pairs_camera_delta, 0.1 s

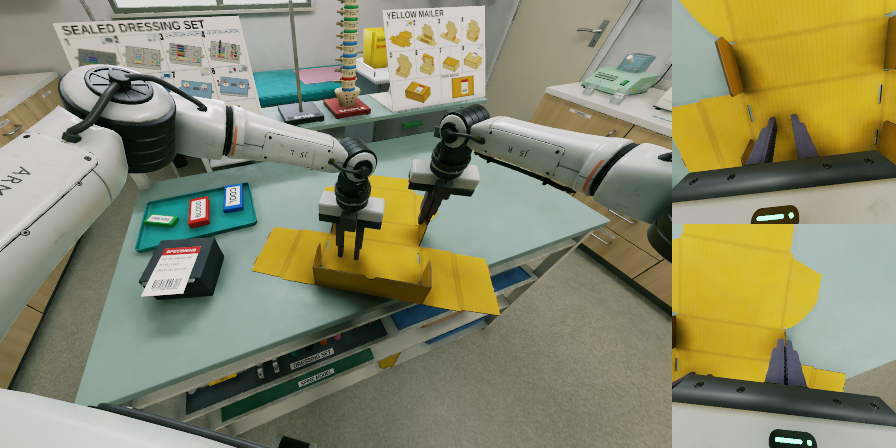R 225 -14 630, 2 59 81, 98 14 -13, 2. L 32 70 609, 0 70 72, 98 15 -14, 28. Base. Camera 498, 0 -70 -71

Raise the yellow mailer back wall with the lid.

R: position x=-1 y=+3 z=-10 rotation rx=+0.8 ry=+0.4 rz=-0.4 grip=-2 | L: position x=-1 y=+12 z=+12 rotation rx=+1.0 ry=+0.2 rz=-0.2 | base forward=+0 left=+0 turn_left=+0.0
